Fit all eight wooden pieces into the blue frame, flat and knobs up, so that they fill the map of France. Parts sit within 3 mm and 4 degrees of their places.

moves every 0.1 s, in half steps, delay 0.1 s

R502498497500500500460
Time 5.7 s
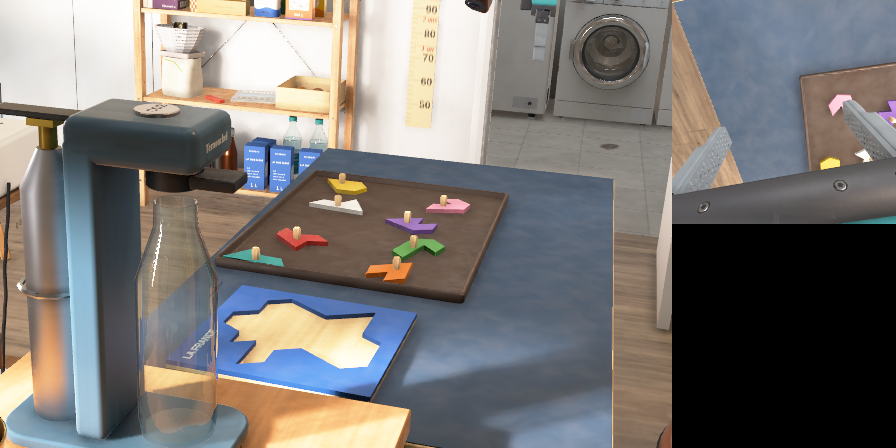C519 R602580751500600500481500402110

R495506492500498500460
R483522485500496500460
R466544475500490500460
R451564466500484500460
R438578456500478500478
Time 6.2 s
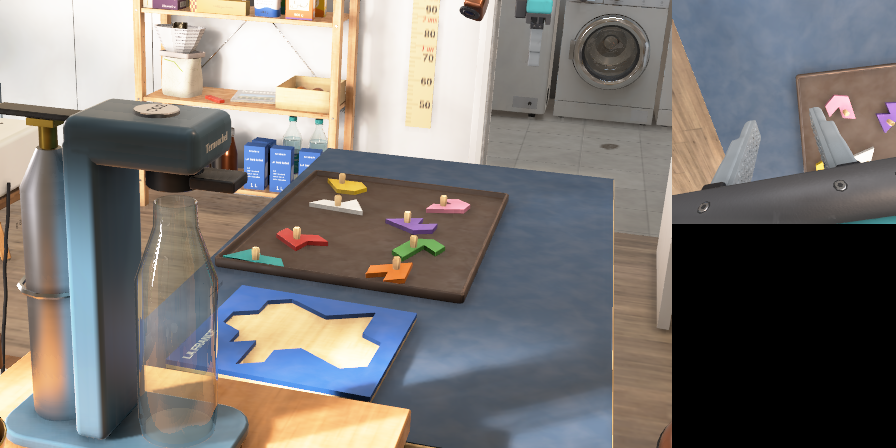C519 R597587748500600500486500401030

R433588453500476500500
R430590449501474503500
R429592451501472503500
R430592449499472502500
R429592451500472500500
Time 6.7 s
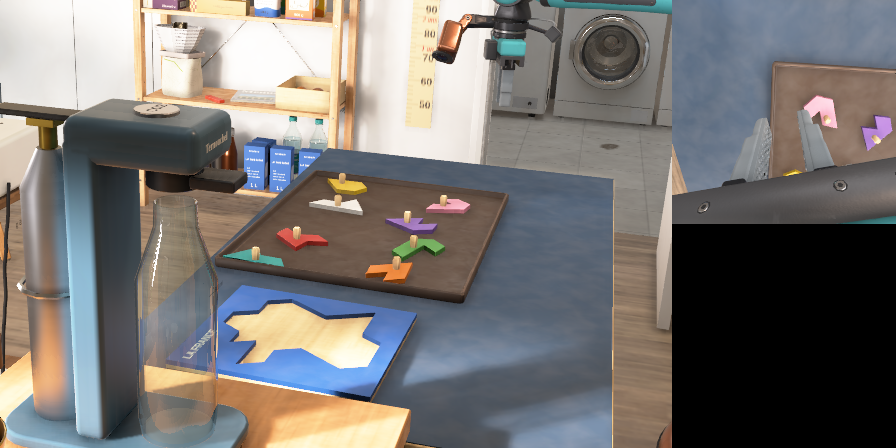C519 R582607738500600500506500400027

R429592451500472500500
R429592451499472502500
R431592452499472502500
R433592453499472502500
R440588457500474500500
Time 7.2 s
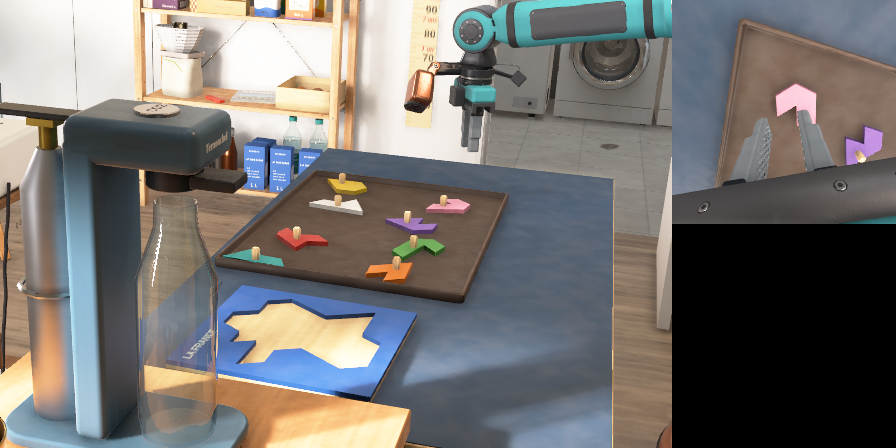C519 R566628727500600500527500404027

R448578462499476502500
R464564471499480502500
R475550480499486502500
R486532489
R494516494500496500500
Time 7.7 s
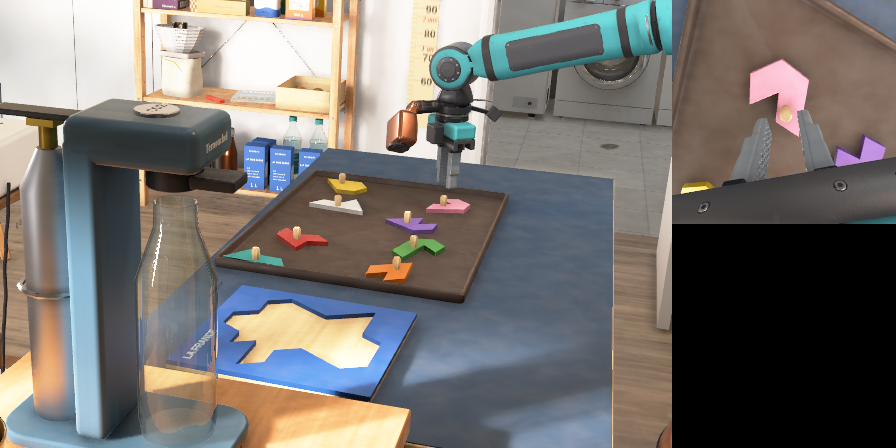C519 R558643722500600500540500408027

hold
hold
hold
R501498498
hold
hold
R502496497
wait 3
R503514499
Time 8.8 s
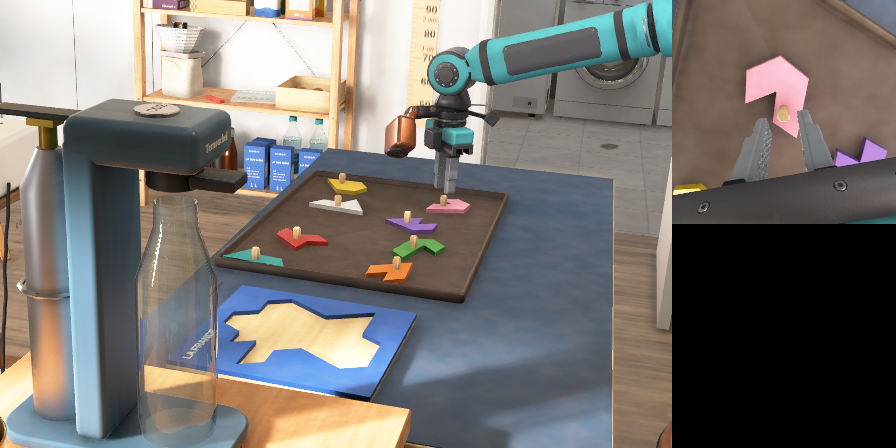C519 R558643721500600500541500409027

R501528498
R501536498
R501530498
R503520499
R503512499
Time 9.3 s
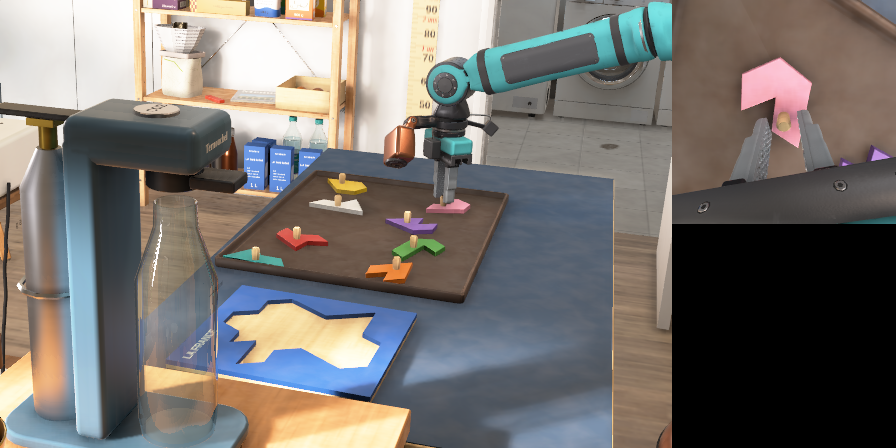C519 R558649721500600500541500409027

hold
hold
R501498498
R501498498502500501473
hold
